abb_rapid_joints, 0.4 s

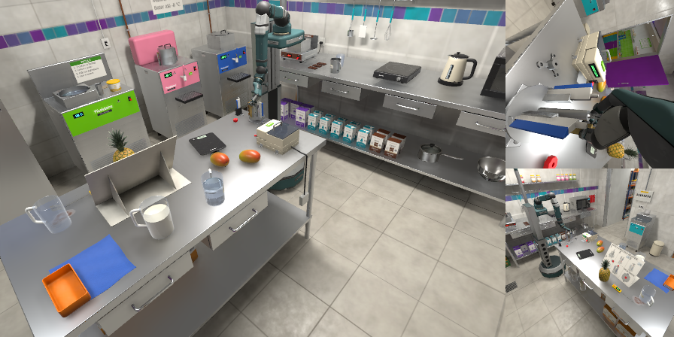R joints 72 67 109 -46 -50, 214 -526 1032, -33 -49 -81, 83 -56 0, 1, tips 15 37 123, 21 54 125, 1 54 125. Torso joints 980. Base. Camera 1482 -1837 1823, -57 58 -59, 74 67 -5
MoveAbsJ [71.9,67.2,108.6,-45.7,-50.2], vmax, fine, tool0;
g_MoveTo 1.1;
Set_thumb [15.0,37.5,123.4];
Set_index [20.7,53.7,124.9];
Set_middle [1.1,53.5,124.5];
Set_torso [980.0];
Set_base [0.0,0.0,0.0];

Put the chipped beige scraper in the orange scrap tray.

MoveAbsJ [72.1,58.5,114.4,-42.8,-50.3], vmax, fine, tool0;
g_MoveTo 0.0;
Set_thumb [21.2,77.0,100.0];
Set_index [19.0,27.0,109.4];
Set_middle [5.2,39.5,117.0];
Set_base [-0.1,0.0,0.0];
